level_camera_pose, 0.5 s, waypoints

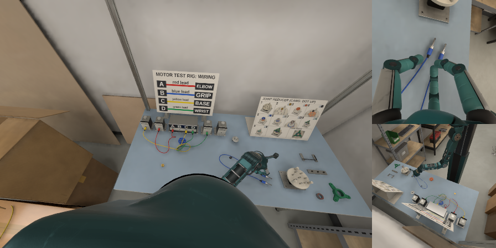R 443 753 205, 50 83 -26, -47 0 -88, 17, tips 0 -34 153, 8 5 153, -6 3 151. Base. Camera 822, 0 81 59, 100 0 0
R611688301550583474453500412017t500500500i500500500m500500500 B500500500

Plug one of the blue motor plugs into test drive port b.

R618701297551583478461499408014t500501499i497498499m501499499
